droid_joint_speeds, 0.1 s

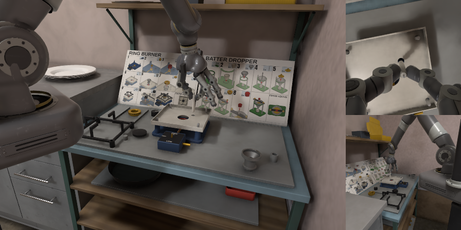R joints -7 31 -2 105 -8 35 69, 654 54 937, 23 1 -97, 29 -96 6, 5, tips 0 -15 175, 30 96 176, 0 13 178, -30 94 176. Torso joints 769. Base. Camera -9 -561 1231, 61 68 -39, 75 -66 2

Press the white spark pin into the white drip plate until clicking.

[0.01, 0.02, 0.00, 0.00, 0.01, -0.03, 0.00, 1.00, 0.000, 0.000, 0.000, 0.000, 0.000, 0.000, 0.000, 0.000, 0.000, 0.000, 0.000, 0.000, 0.000, 0.000, 0.000, 0.00]
